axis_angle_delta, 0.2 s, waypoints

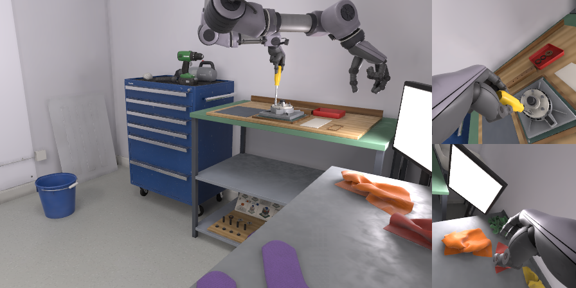R 380 -400 1120, 0 0 -100, 98 -18 0, 41, tips 15 19 124, 23 75 126, 5 75 125, -11 40 66, -27 38 59. L 385 412 1104, -4 3 -100, -65 -76 0, 20, tips 15 -28 124, 22 -64 125, 5 -63 125, -12 -43 56, -28 -40 50. Base. Camera -207 -1330 1243, 15 95 -29, 99 -15 1

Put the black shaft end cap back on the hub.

right position: 0.0 0.0 0.0; rotation: 0.15 -0.28 -0.95 0.1; gripper: 4.2; thumb: 0.0 0.0 0.0; index: 0.0 0.0 0.0; middle: 0.0 0.1 0.0; ring: 0.0 0.0 0.0; little: 0.0 0.0 0.0
left position: -0.2 -0.2 -0.3; rotation: -0.02 0.00 -1.00 31.0; gripper: 0.6; thumb: 0.5 -3.7 -1.6; index: -0.2 2.2 -0.9; middle: 0.0 1.5 -0.7; ring: 0.0 0.0 0.0; little: 0.0 0.0 0.0
base: 0.0 0.0 0.0
